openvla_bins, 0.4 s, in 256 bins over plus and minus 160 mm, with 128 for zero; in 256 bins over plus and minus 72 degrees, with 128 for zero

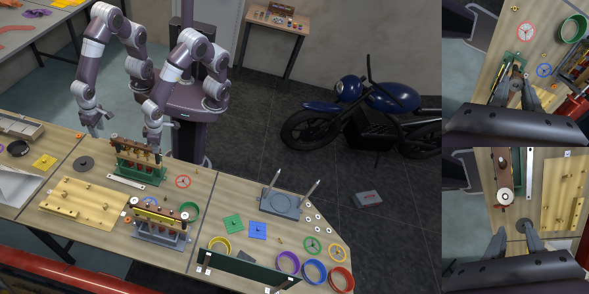R -534 -68 1116, -13 63 77, -14 75 -64, 40. L -281 2 1119, -14 63 77, 3 77 -63, 28. Base. Camera 1132, 13 -63 -77

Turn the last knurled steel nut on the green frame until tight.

128 128 128 128 128 128 108 128 128 128 120 161 168 0 128 128 128
